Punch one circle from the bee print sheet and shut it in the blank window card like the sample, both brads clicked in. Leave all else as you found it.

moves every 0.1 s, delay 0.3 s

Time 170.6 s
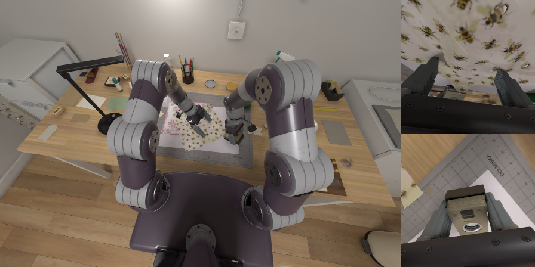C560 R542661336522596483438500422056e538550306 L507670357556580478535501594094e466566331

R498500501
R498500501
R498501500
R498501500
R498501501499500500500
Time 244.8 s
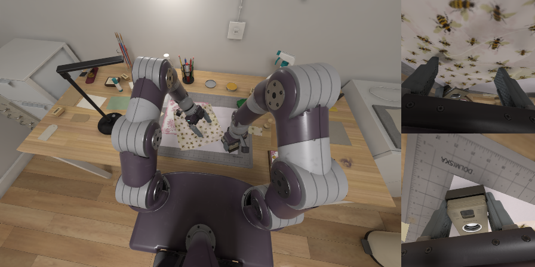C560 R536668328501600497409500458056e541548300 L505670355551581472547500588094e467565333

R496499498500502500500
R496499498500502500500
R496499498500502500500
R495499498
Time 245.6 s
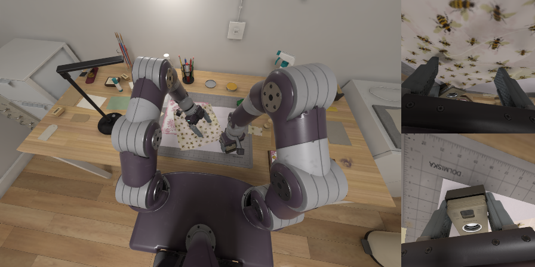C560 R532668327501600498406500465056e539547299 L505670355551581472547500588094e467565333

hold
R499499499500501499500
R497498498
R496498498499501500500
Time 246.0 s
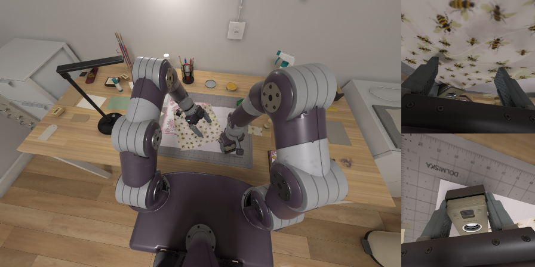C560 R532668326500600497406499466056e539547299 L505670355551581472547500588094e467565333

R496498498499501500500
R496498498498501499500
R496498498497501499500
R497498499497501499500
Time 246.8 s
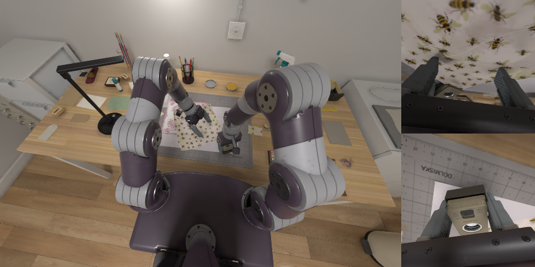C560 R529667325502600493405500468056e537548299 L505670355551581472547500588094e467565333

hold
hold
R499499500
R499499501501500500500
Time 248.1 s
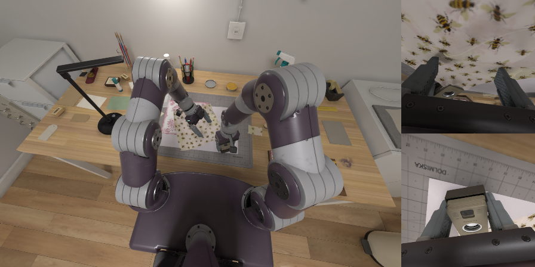C560 R527667327502600494405500470056e536548300 L505670355552581472547500588094e467565333

hold
R500499501502500500500
R499500502503501501500
R499501502504501501500
R499501503503500501500
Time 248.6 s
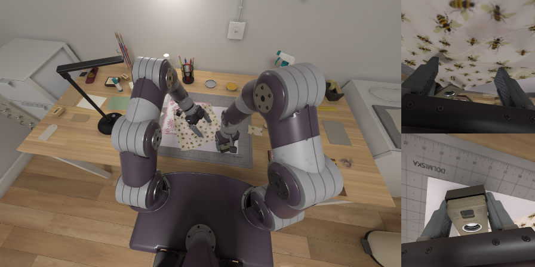C560 R527667327502600494405500470056e536548300 L505670355552581472547500588094e467565333

R499500502502500501500
R499499503
R499499502501500500500
R499500502501500500500
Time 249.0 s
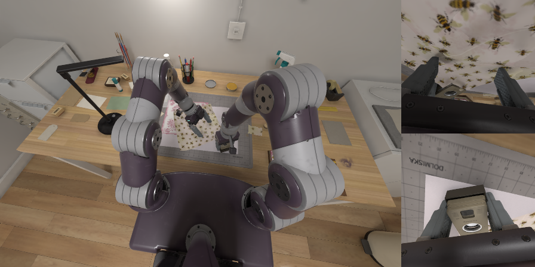C560 R526668329500600499404500471056e536548300 L505670355551581472547500588094e467565333

R499500501501500500500
hold
hold
R499499501501500500500
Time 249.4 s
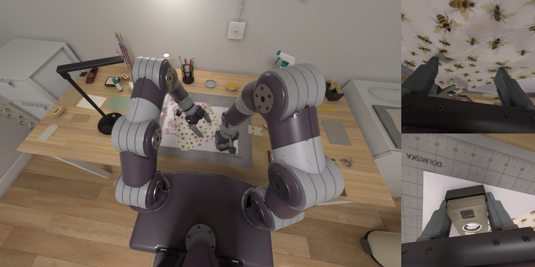C560 R526668330500600501404500471056e536549300 L505670355551581472547500588094e467565333

R499500503502500501500
R499500503502500501500
R499499503502500500500
R499499503
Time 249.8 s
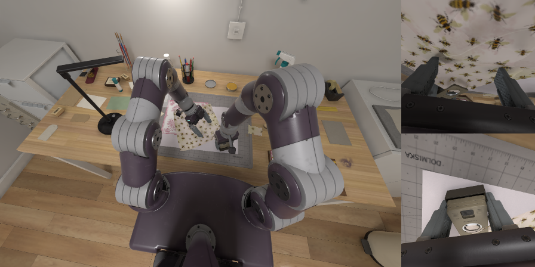C560 R526668330500600501404500471056e536549300 L505670355551581472547500588094e467565333

R499499503501501500500
R499499502
R499499502
hold
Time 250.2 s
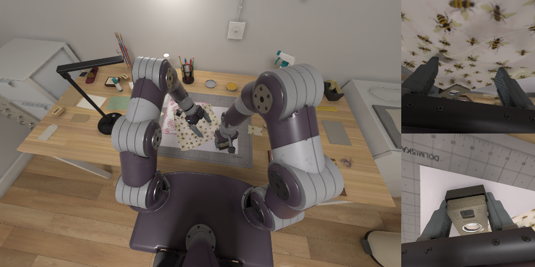C560 R525668332499600504404500471056e536549300 L505670355551581472547500588094e467565333

hold
hold
hold
R500500498501500501500
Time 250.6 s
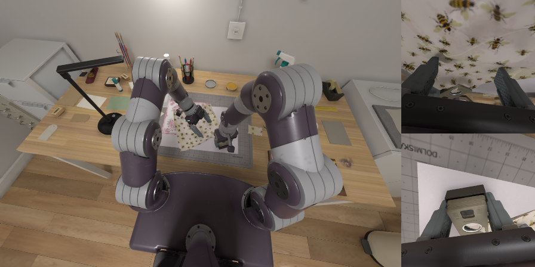C560 R525669333499600504404500472056e536549301 L505670355552581472547500588094e467565333

R500500497
R501499497
R501499497501500500500
R501500497503499501500
R500501498504499501500
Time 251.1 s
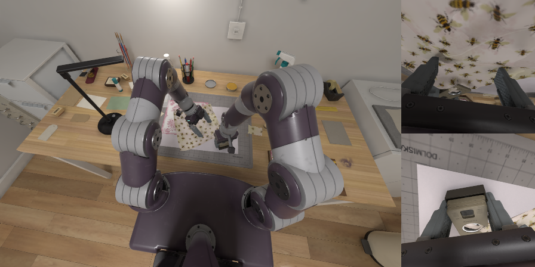C560 R525669332498600505404500472056e536549300 L505670355552581472547500588094e467565333

R500501498504500501500
R500501499504500501500
R500500499
hold
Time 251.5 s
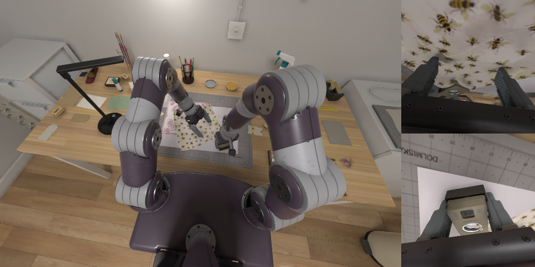C560 R525669331497600509404500471056e536549299 L505670355551581472547500588094e467565333

hold
R500499500
R500500501
R499499502
R499499502
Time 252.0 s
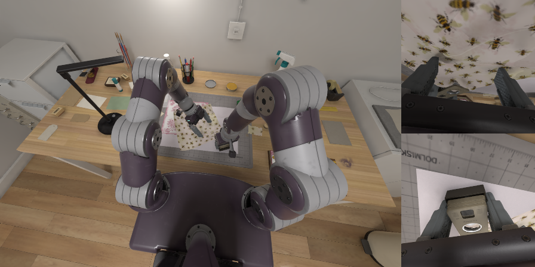C560 R526670331497599512404500471056e536549299 L505670355552581472547500588094e467565333

hold
R500499501
hold
hold
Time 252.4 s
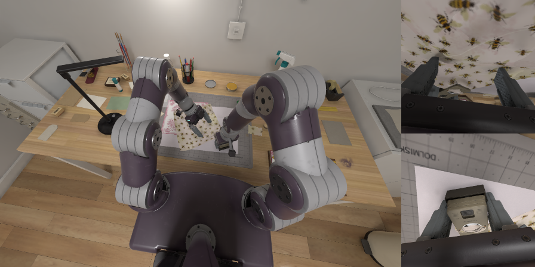C560 R525670332497599512404500471056e536549299 L505670355551581472547500588094e467565333

hold
R500499498
R500499496
R501498496499500500500
R501498497498500500500
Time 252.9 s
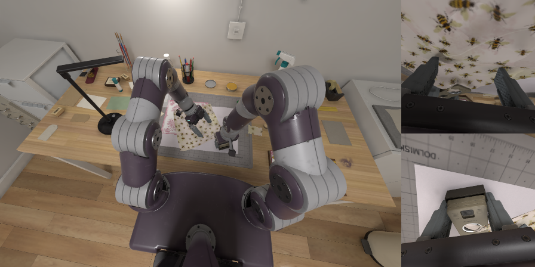C560 R525670332497599512404500471056e536549299 L505670355552581472547500588094e467565333

R501498498497500499500
R501497498495500498500
R501496499495500498500
R501496500495500498500
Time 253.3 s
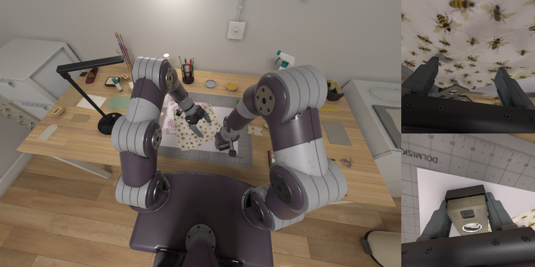C560 R526669331497599510404500471056e536549299 L505670355551581472547500588094e467565333

R501496500495500499500
R501496500495500499500
hold
R500499499
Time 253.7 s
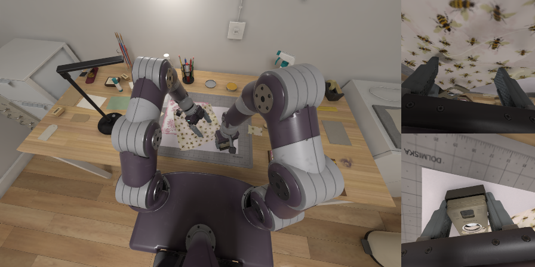C560 R526668331500600502404500471056e536549300 L505670355551581472547500588094e467565333

hold
hold
R499499500
R499499502
hold
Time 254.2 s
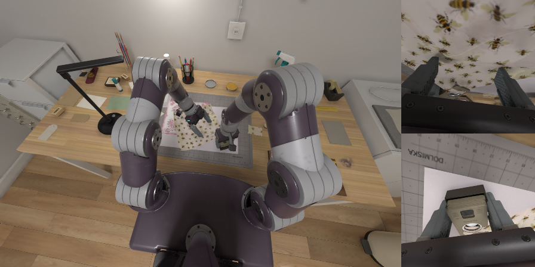C560 R526668331500600498404500471056e536549301 L505670355551581472547500588094e467565333

R499499502
R499499502
hold
R500499500
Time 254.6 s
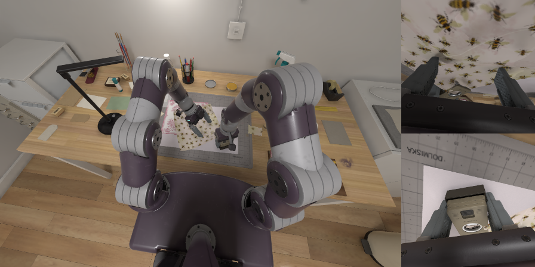C560 R526668332500600498404500471056e536549301 L505670355551581472547500588094e467565333

R500499500
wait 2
L500501500499500501500
L501499500496500502500
L501498499495500503500
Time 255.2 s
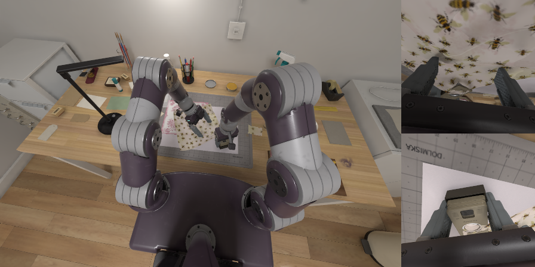C560 R526668333500600498404500471056e536549302 L505670355551581472547500588094e467565333

L501498500495500504500
L501497500495500503500
L500498499495501502500
hold
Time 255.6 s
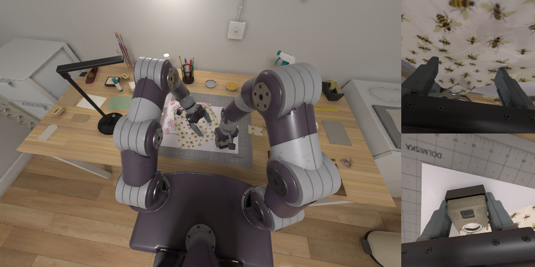C560 R526668332500600498404500471056e536549301 L505669355549581468547507588094e468566333

L500500498499500501500
hold
hold
Le500501502
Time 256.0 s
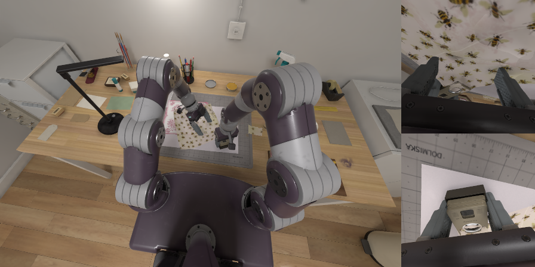C560 R526668332500600498404500471056e536549301 L505668355547581463547512587094e469567335

Le501500503
hold
hold
R499499500500501500500
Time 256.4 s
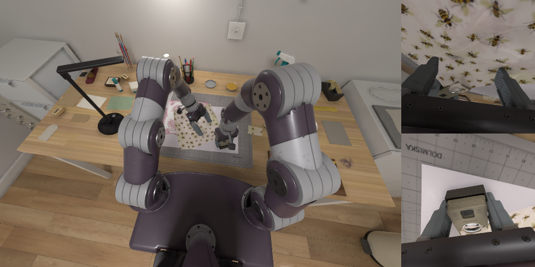C560 R526668332500600498404500471056e536549302 L505669355546581464547512587094e469567335

R499499501
R499499502
R500499502
R500499501
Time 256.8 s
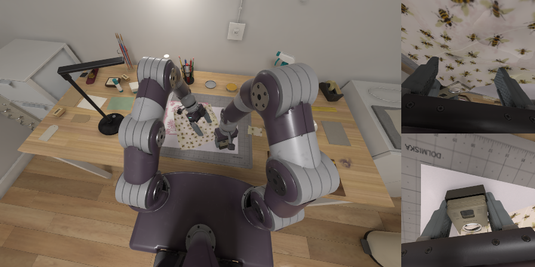C560 R526669333500600498404500472056e536550302 L505670355546581464547512587094e469567336

R499499501
hold
hold
hold
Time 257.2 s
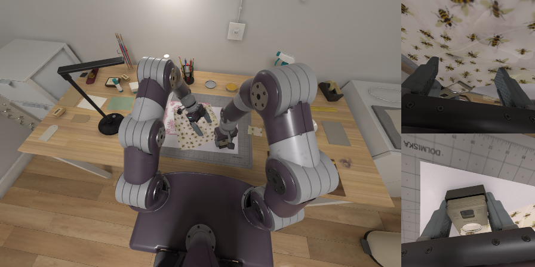C560 R526669333500600498404500472056e536550303 L505670355546581464547512587094e469567335

hold
R500500501501500500500
R500500502502500500500
R499500502502500500500
R499500501502500501500
R500499501
hold
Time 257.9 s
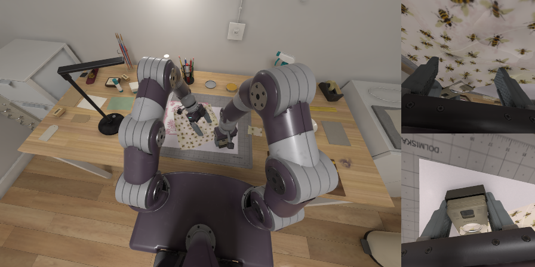C560 R525669334500600499404500472056e535551303 L505670355546581464547512587094e469567335

hold
hold
R500500498502500500500
hold
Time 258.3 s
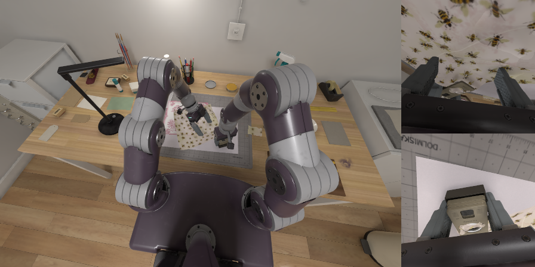C560 R525669335500600501404500472056e536551303 L505670355546581464547512587094e469567335

R500500497503500501500
R501500497503500501500
R501501498503500501500
R500501499503500501500
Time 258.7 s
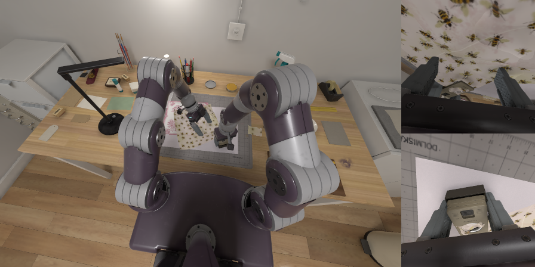C560 R525670335499600503404500472056e535550303 L505670355546581464547512587094e469567335

R500501499504500501500
R500501500505500501500
R499501501505500501500
R499501502504500501500
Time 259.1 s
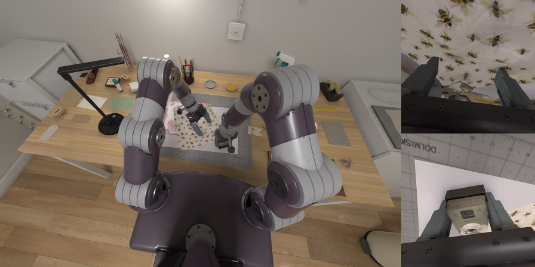C560 R525670334498600508404500472056e536550301 L505670355546581464547512587094e469567335

hold
hold
hold
hold
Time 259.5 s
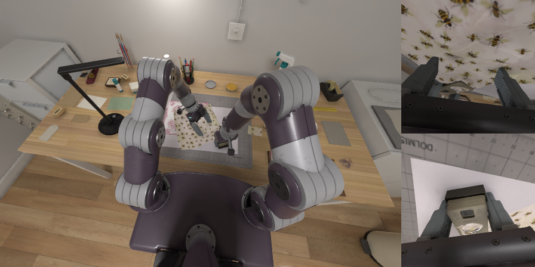C560 R525671335496599514404500472056e536550301 L505670355546581464547512587094e469567336

hold
R501500499
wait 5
R499500500
R499499500501500501500
R499500501
hold
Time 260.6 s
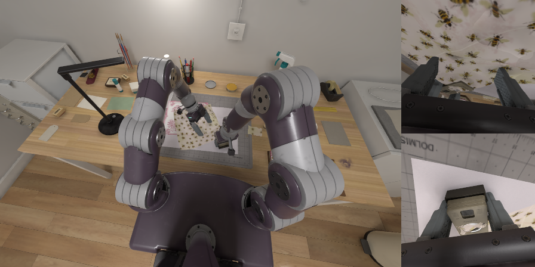C560 R525671335496599514404500472056e536550301 L505670355546581464547512587094e469567336

hold
hold
hold
R500501500500500500514
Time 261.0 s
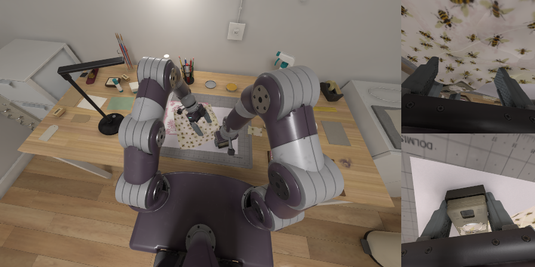C560 R525671335496599514404500472056e536550301 L505670355546581464547512587094e469567336

hold
hold
hold
hold
R500493499
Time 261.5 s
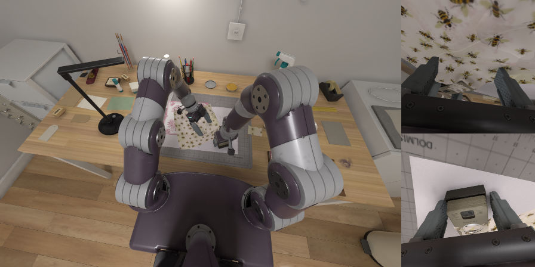C560 R525672336496599514404500472070e536551301 L505670355546581464547512587094e469567335

R500484499
R500477500
R500473501499500500460
R500480500499500499460
R499493500500500499461
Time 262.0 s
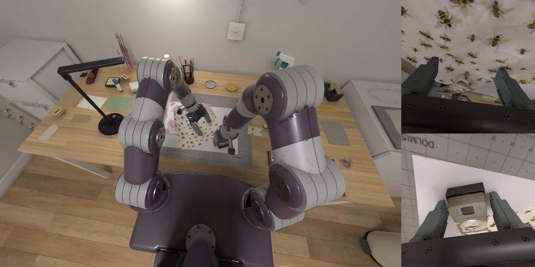C560 R525669335496599514404500472070e537549299 L505670355546581464547512587094e469567335

R499500500500500500500
R500501499
R501503498
R501506498
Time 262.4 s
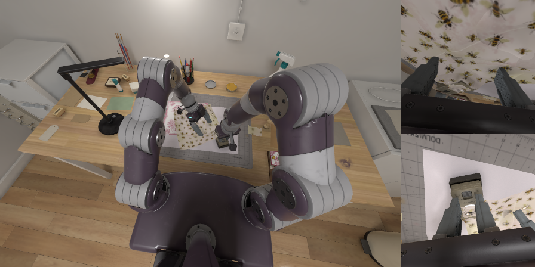C560 R525661336496599514404500472026e538544294 L505670355546581464547512587094e469567336

R500508498
R500509497
R501509498
R501509498
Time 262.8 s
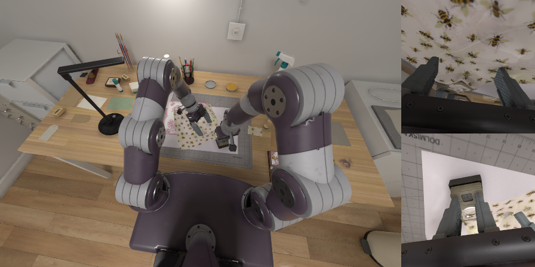C560 R525663336496599514404500472026e538545295 L505670355546581464547512587094e469567336

R501512498
R501513498
R500512499
hold
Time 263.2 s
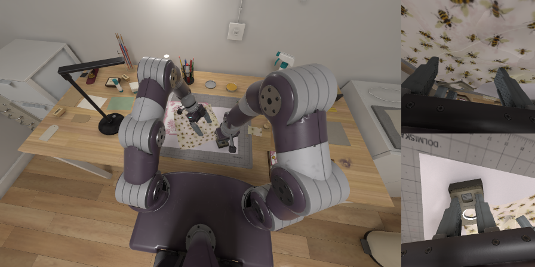C560 R525665335496599514404500472026e538546297 L505670355546581464547512587094e469567336

hold
hold
R500503500
R500496501
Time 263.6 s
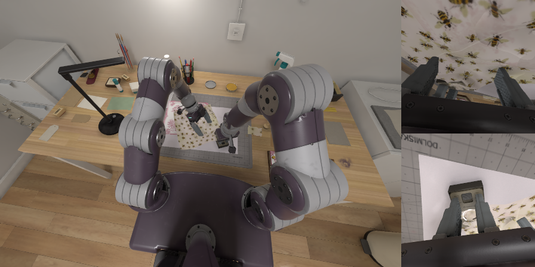C560 R525666336496599514404500472026e537547298 L505670356546581464547512587094e469568336

R500489502
R500485502499500500540
R500491499493500498500
R500497498487500496500
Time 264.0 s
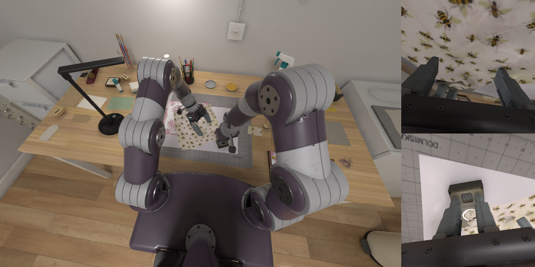C560 R525665335496599513404500472026e537546297 L505669355546581464547512587094e469567336

R501499497484500495500
R501499496485500496500
R501499497491500498500
hold
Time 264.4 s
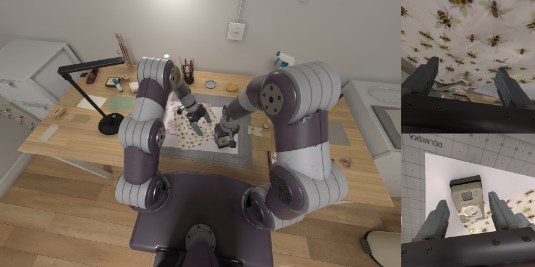C560 R525661336498600506404500472066e537546297 L505669355546581464547513587094e469567336

hold
hold
hold
R500505498500501499500
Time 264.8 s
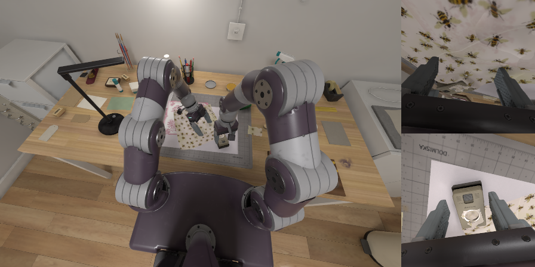C560 R526661334503599488404500472066e536548302 L505670355546581463547513587094e469567335

R500509497
R500508497500501500500
R500504498
hold
R500500500
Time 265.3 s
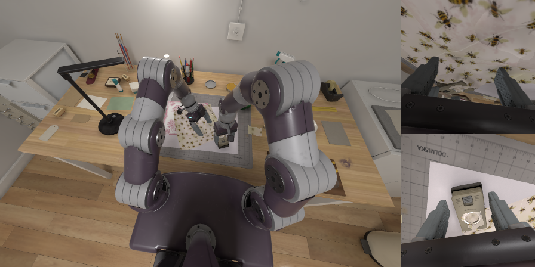C560 R526663334504599488404500473066e536549303 L505670355546581463547513587094e469567336

R500500500500500500460
R500500499500500500460
R500499499500500500460
R500500499501500500490
